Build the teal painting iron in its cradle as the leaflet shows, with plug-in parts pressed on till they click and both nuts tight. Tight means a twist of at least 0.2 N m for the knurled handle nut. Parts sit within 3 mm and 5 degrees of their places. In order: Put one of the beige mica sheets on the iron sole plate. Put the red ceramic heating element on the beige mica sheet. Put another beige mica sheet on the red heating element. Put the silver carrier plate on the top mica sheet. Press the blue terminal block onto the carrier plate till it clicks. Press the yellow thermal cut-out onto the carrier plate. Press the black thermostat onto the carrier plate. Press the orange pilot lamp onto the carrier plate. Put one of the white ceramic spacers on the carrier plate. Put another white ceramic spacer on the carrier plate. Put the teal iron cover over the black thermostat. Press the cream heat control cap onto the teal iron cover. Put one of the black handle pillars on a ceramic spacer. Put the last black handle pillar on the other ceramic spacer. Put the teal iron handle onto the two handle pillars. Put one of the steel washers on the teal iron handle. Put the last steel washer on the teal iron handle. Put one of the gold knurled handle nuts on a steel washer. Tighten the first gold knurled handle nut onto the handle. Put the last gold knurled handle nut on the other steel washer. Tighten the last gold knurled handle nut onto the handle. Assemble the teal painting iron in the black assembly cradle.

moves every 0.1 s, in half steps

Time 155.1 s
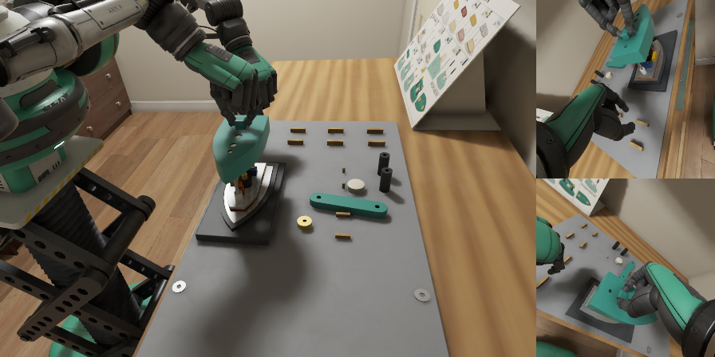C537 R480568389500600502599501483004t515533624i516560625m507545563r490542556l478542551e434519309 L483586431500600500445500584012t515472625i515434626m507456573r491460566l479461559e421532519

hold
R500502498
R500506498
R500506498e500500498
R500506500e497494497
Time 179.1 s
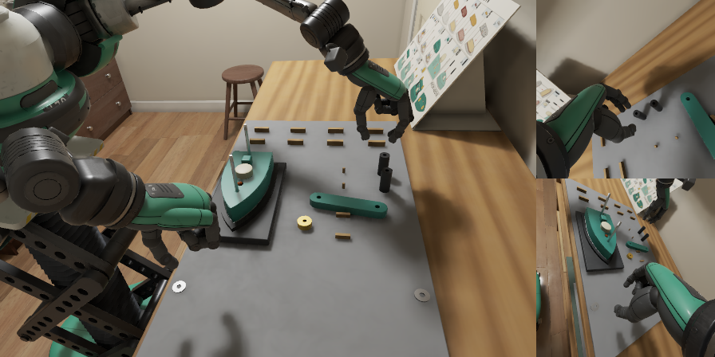C537 R465586332499600501579500561025t515519625i515575626m506543574r490540566l479539559e376535270 L544584396499600500401499512032t515477624i523430625m506429625r490460566l478461560e462522462

L520528489500488498500e506512466
L508522498500494498500
L500512502
hold
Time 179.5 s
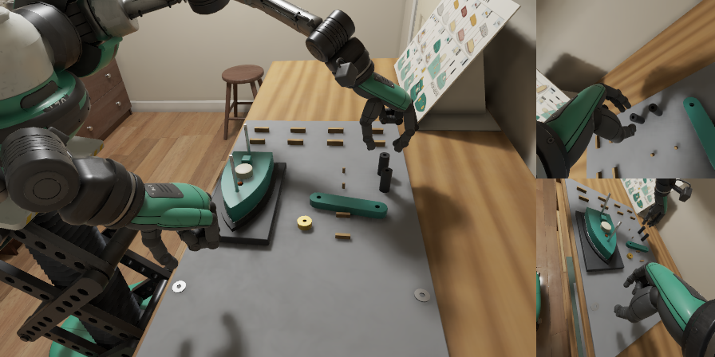C537 R465586332499600501579500561025t515519625i515575626m506543574r490540566l479539559e376536270 L545588395500600500400500508032t515477624i523430625m506429625r490460566l478461560e463524457

hold
hold
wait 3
L501508498
L501518498
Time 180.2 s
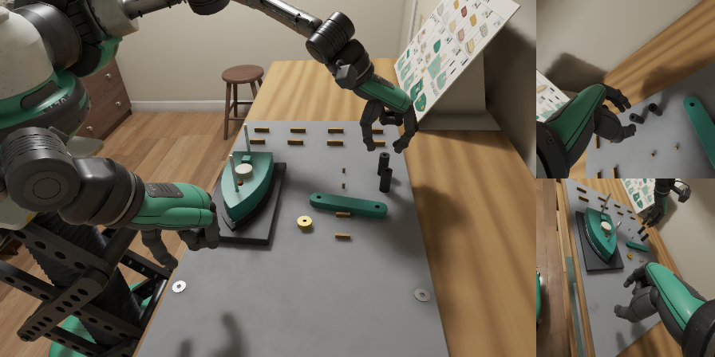C537 R465586332499600501579500561025t515519625i515575626m506543574r490540566l479539559e376536270 L546589394500600500400500508032t515477624i523430625m506429625r490460566l478461560e463524457

L501526498
L501524498
L500520498
L498516500
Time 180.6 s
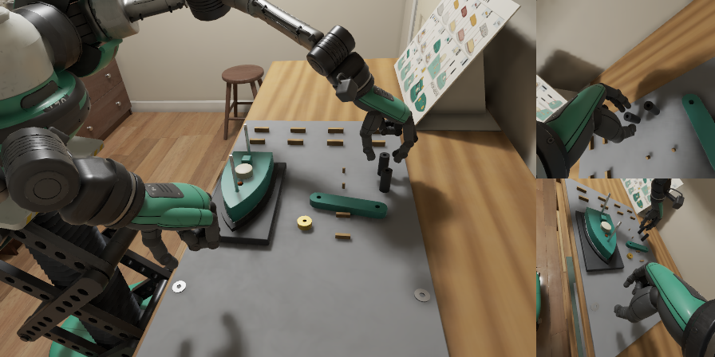C537 R465586332499600501579501561025t515519625i515575626m506543574r490540566l479539559e376536270 L546594394500600500400500508032t515477624i523430625m506429625r490460566l478461560e463527456

hold
L500502500
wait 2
Lt500497500i500503500m500503500
Lt500495500i500505500m500505500
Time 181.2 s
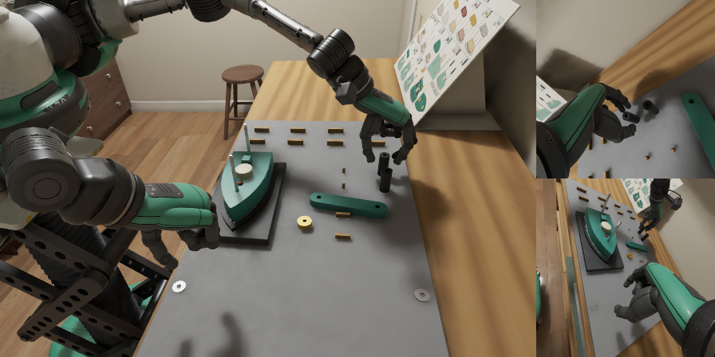C537 R465586332499600501579500561025t515519625i515575626m506543574r490540566l479539559e376536270 L546595394500600500400500508031t515476624i523430625m506430625r490460566l478461560e463527456

Lm500505500
Lt500496500i500505500m500505500
Lt500496500i500505500m500505500
Lt500496500i500505500m500505500
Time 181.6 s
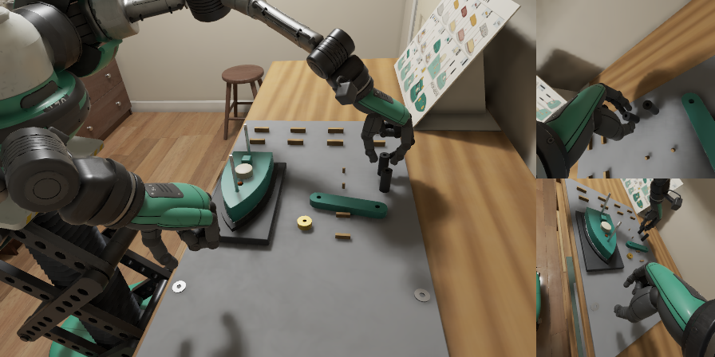C537 R465586332499600501579501561025t515519625i515575626m506543574r490540566l479539559e376536270 L546595394500600500400500508019t515471624i523437626m506436625r490460566l478461560e463527456

Lt500496500i500505500m500505500
Lt500496500i500505500m500505500
Lt500501500i500506500m500501500
Lt500497499i500501499m500502499
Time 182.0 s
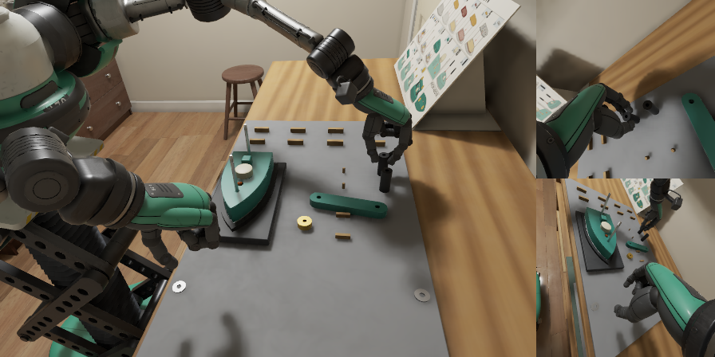C537 R465586332499600501579500561025t515519625i515575626m506543574r490540566l479539559e376536270 L546595394500600500400500508013t515469625i524442626m506440626r490460566l478461560e463527456

Lt500492498i500502499m500503498r500500498l501500498
Lt501490497r500500497
L500496500t501493498l501500497
L500480500i499503499m500504499r500500497
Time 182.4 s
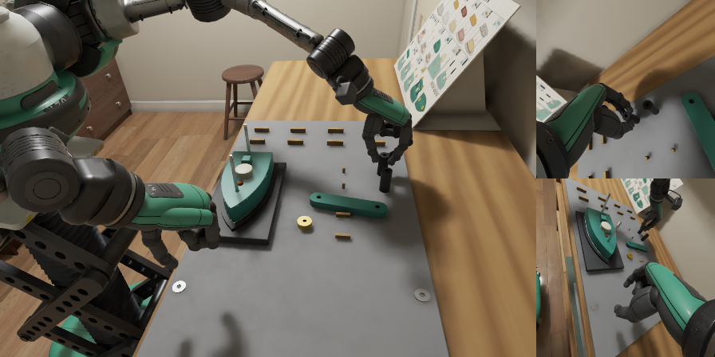C537 R465586332499600501579501561025t515519625i515575626m506543574r490540566l479539559e376536270 L546595394500600500400500508012t516467624i524441626m506440626r490460564l479461558e463527456

L496460501r500500497l500500498
L478440501500502500500t500494499l500500498e491460521
L455430503m500504498r500500497l500500498
L433428504500504500500t500493498l501499498
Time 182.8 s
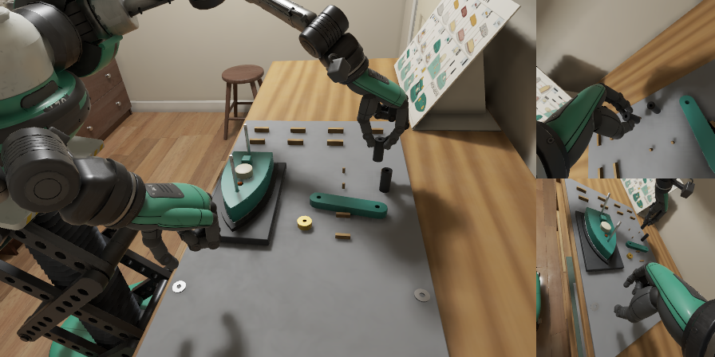C537 R465586332499600501579500561025t515519625i515575626m506543574r490540566l479539559e376536270 L541584394500600500400500509012t515468624i524441625m506440626r490460561l479461555e462520460

L417434504t501491498i499504499m500505498r500499498l501499498
L406440504500504500500r500499498l500499498e472450554
L404446503500504502500r500499498e470452546
L402450503500504502500m499505498r500499498l500499498
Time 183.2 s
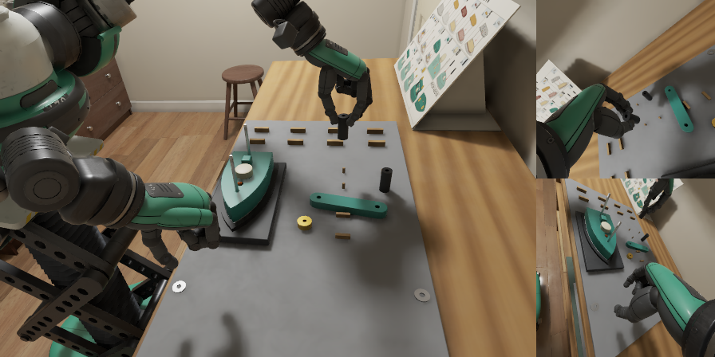C537 R465586332499600501579500561025t515519625i515575626m506543574r490540566l479539559e376535270 L523571395501600500401501512011t516467625i523442626m507440626r490459558l478459553e456510472

L400452504500504502500
L398454504
L398458502500504502500r499499499e469468532
L398462502e469470526
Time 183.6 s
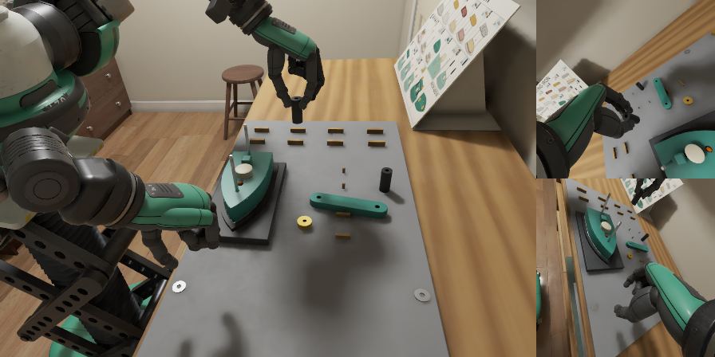C537 R465586332499600501579501561025t515519625i515575626m506543574r490540566l479539559e376535270 L502562395501600499401502514011t516467625i523441626m506440626r490458557l479459551e450504480

L398468502502504501500e471474526
L408482504e478482520
L425496504500502502500e485488514
L453512501e494496508
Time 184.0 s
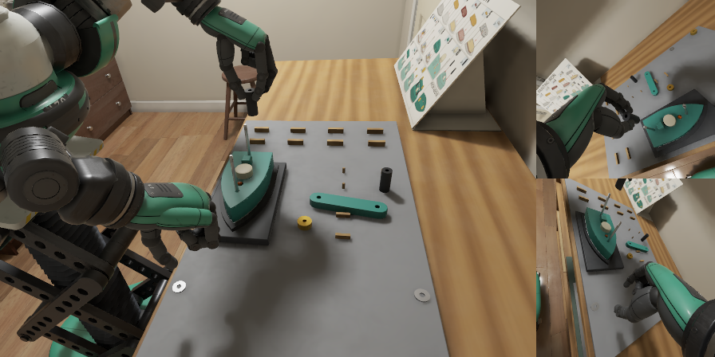C537 R465586332499600501579500561025t515519625i515575626m506543574r490540566l479539559e376535270 L484558396502600500401502516011t516467625i523441626m506440626r490458556l478459551e445499484

L480522501500502502500
L496518499
hold
L500500500500500502500
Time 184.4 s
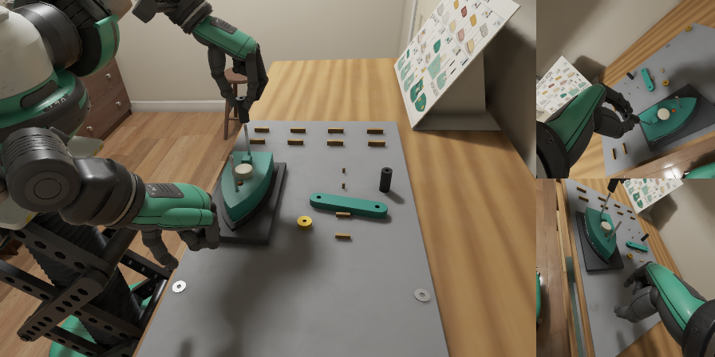C537 R465586332499600501579501561025t515519625i515575626m506543574r490540566l479539559e376535270 L481561396501600500401501517011t516467625i523441626m506440626r490458556l478459551e445500484

hold
hold
hold
hold
L501504498
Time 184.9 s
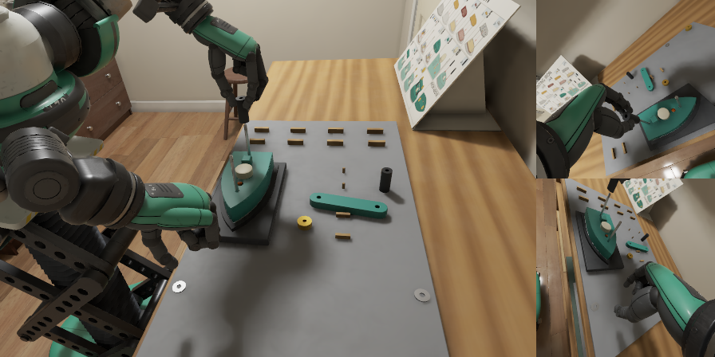C537 R465586332499600501579501561025t515519625i515575626m506543574r490540566l479539559e376535270 L481561396500600500401500517011t516467625i523441626m506440626r490458556l478459551e445500484

L501508498
L502510500
L500508500
L500508500
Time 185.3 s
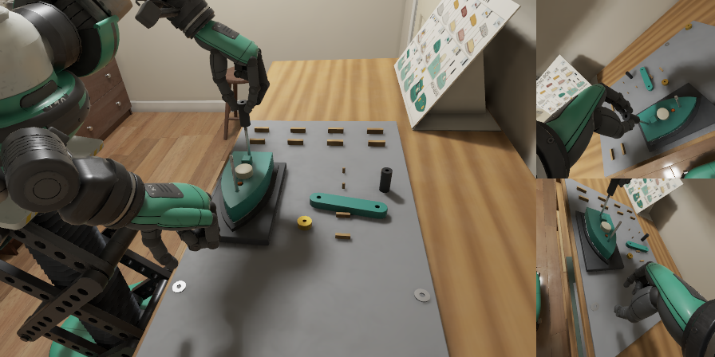C537 R465586332499600501579501561025t515519625i515575626m506543574r490540566l479539559e376535270 L481563396500600500401500517011t516467625i523441626m506440626r490458556l478459551e446501484

L500508500
hold
hold
hold
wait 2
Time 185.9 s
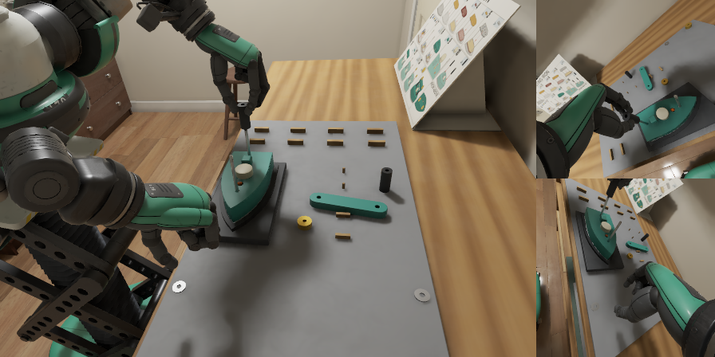C537 R465586332499600501579500561025t515519625i515575626m506543574r490540566l479539559e376535270 L481564396500600500401500517011t516467625i523441626m506440626r490458556l478459551e446501484

L498518500
L498536500500500498500
L498552500t500491497r500499499
L500556500e513514493
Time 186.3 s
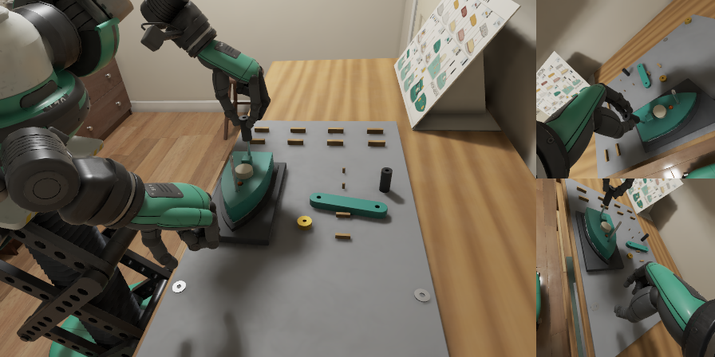C537 R465586332499600501579501561025t515519625i515575626m506543574r490540566l479539559e376535270 L481572396501600500401501517011t515467624i523441626m506440626r490457556l478459551e448503483

L500552500
L500542500
L498528500
L498518500
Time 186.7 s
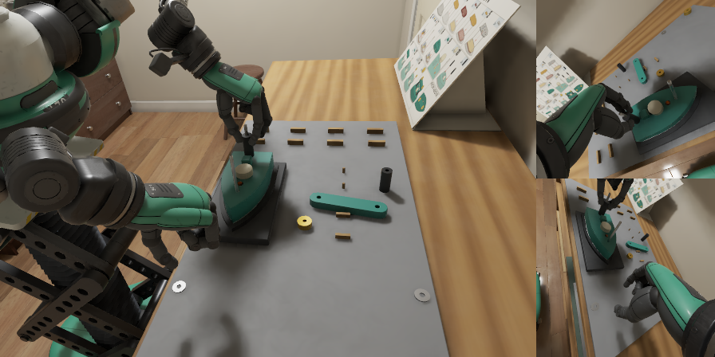C537 R465586332499600501579500561025t515519625i515575626m506543574r490540566l479539559e376536270 L481580396501600500401501517011t515467624i523441626m506440626r490457556l478459551e450506482

L500510500
hold
hold
hold
hold
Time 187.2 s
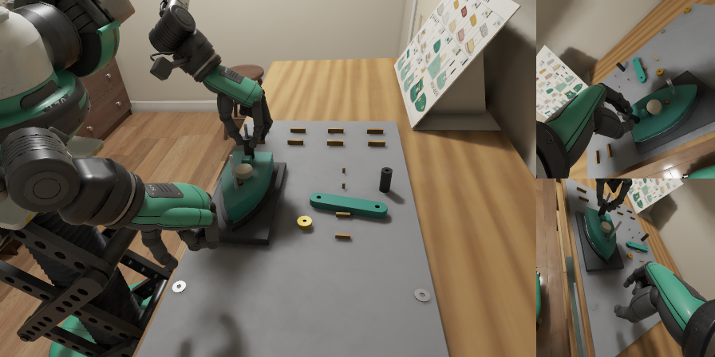C537 R465586332499600501579500561025t515519625i515575626m506543574r490540566l479539559e376536270 L482581396501600500401501517011t515467624i523441626m506440626r490457556l478459551e451507481

Lt500494499i500503499m500504499
Lt500498500i500501500m500501500
Lt500501500i500499500m500499500
Li500498500
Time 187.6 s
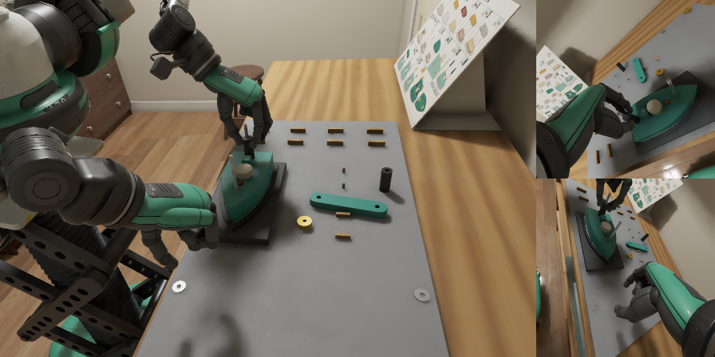C537 R465586332499600501579501561025t515519625i515575626m506543574r490540566l479539559e376536270 L482581396501600500401501517014t515469625i524441626m506439626r490457556l478459551e451507481

Lt500502500i500498500m500498500
Lt500502500i500497500m500497500
Lt500505500i500493500m500494500r500501501l500501501
Lt500508500i500490500m500492500r500501502l500501504
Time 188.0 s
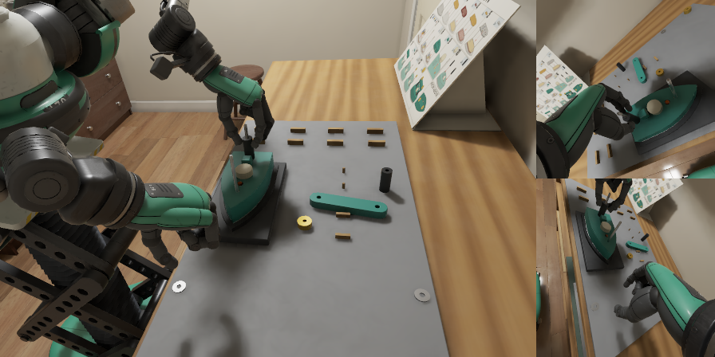C537 R465586332499600501579500561025t515519625i515575626m506543574r490540566l479539559e376536270 L482581396501600500401501517022t515472625i524436626m506435626r490458556l478459552e451507481

Lt500506500i500492500m500493500r500502506l500501503
Lm500496499r500501504l501501506
Lm500499499r500503504
Lr500502503l501501504
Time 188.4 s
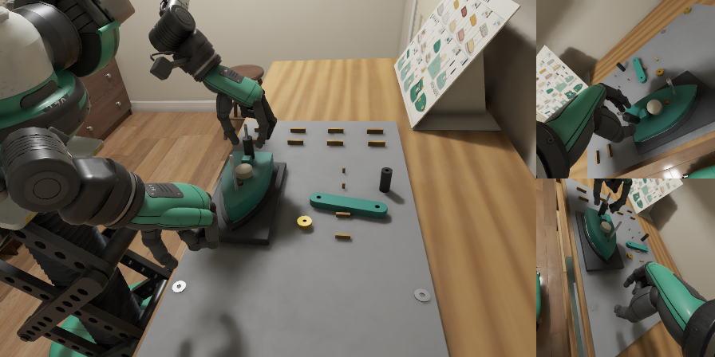C537 R465586332499600501579500561025t515519625i515575626m506543574r490540566l479539559e376536270 L482581396501600500401501517032t515477625i524429626m506430625r490460562l479461558e451507481

Lr500501503l500500502
hold
L498494500l500500501
L498476500r500499502
L504452499
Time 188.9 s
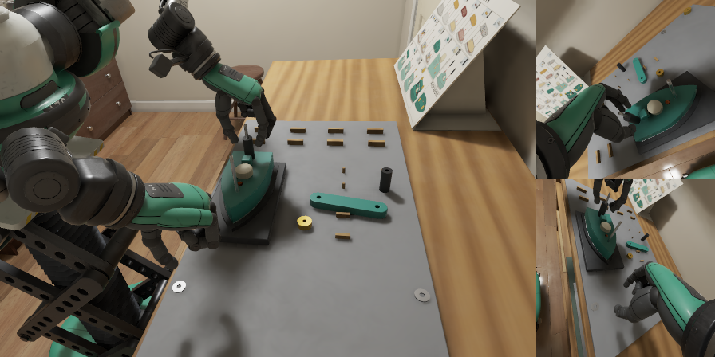C537 R465586332499600501579501561025t515519625i515575626m506543574r490540566l479539559e376536270 L481579396501600500401501517032t515477625i524429626m506430625r490461565l478461560e450506482

L522434497e484476504
L543426492500498500500e488476495
L572444483e503488479
L597468476500498500500i500501500e518502465
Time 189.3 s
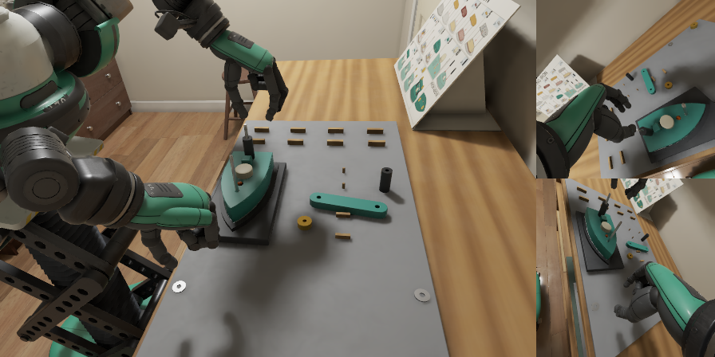C537 R464586332499600501579500561025t515519625i515575626m506543574r490540566l479539559e376536270 L490566394501600500401501516032t515477625i524429626m506430625r490460566l478461560e448502481

L611490475500496500500e526510455
L614500476500496500500e527516452
L612510477500496500500e530524445
L610516477500496498500e530528439
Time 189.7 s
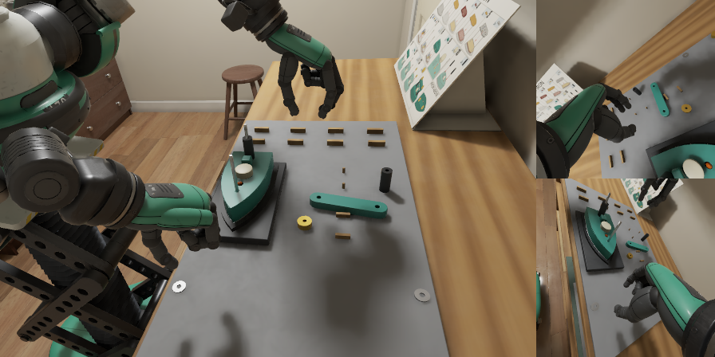C537 R465586332499600500579501561025t515519625i515575626m506543574r490540566l479539559e376536270 L510565390500600500401500514032t515477625i524430626m506430625r490460566l478461560e454505470

L608526478500496498500e530536437
L603536477500496498500e527542434
L596552479500494498500e525550432
L584566482e521556433
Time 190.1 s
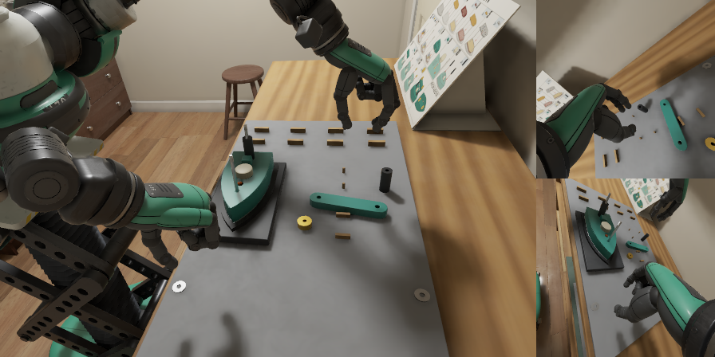C537 R465586332499600500579501561025t515519625i515575626m506543574r490540566l479539559e376535270 L534572384499600500401499511032t515477625i524430626m506430625r490460566l478461560e460514456

L561572487499496496500
L535570493
L516556498
L506538499
